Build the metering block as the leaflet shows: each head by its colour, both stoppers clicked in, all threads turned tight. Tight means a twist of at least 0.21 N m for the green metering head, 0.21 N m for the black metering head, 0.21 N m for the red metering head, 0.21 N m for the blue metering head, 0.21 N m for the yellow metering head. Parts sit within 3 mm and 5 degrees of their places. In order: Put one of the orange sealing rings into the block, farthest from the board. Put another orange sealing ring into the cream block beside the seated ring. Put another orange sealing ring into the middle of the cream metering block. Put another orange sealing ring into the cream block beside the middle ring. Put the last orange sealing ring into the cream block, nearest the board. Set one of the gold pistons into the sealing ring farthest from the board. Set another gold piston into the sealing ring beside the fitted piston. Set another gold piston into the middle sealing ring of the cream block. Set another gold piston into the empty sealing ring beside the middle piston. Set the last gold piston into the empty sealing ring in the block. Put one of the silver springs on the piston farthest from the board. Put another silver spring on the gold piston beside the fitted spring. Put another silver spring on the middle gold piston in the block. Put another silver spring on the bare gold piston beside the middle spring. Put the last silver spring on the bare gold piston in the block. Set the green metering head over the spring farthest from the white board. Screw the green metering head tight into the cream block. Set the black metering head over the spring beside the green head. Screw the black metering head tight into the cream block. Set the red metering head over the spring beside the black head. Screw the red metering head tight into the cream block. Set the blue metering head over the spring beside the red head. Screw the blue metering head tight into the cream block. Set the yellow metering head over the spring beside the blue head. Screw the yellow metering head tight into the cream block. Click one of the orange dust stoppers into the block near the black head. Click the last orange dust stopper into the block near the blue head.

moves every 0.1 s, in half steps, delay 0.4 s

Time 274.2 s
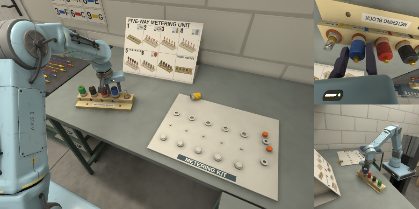C545 R439637401500600500406500465037e427542332

R516500499500394498500
R516500501500392500500
R516500505498392500500
R517500509500394498500
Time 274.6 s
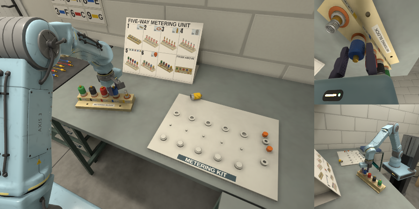C545 R442637398500600500463500407037e435540330

R511500511500404498500
R507500509500420500500
R503502508500444500500
R500500504500470500500
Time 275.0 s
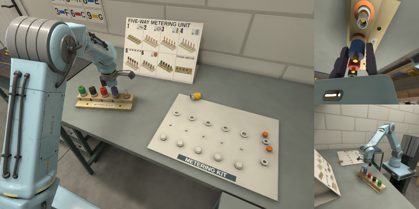C545 R445637398500600500543500410037e444541329

R498500502500488500500
hold
hold
R500500500500500500483
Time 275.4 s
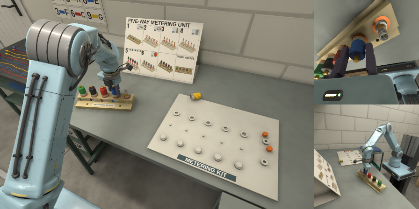C545 R447637400500600500587500451037e450544329

hold
hold
hold
hold
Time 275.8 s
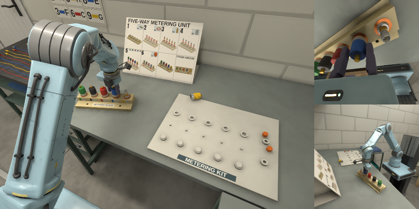C545 R447637401500600500590500456037e451544329

hold
R504500498498502500500
R500500498498522500500
R498500496500546500500
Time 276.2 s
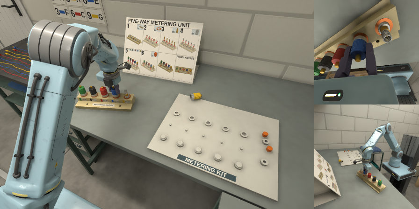C545 R447637401500600500590500456028e451544330

R493500495500572500500
R491500493500594502500e460490500
R488502495500606502500e456490502
R486502497500612502500
R486502501502610502500
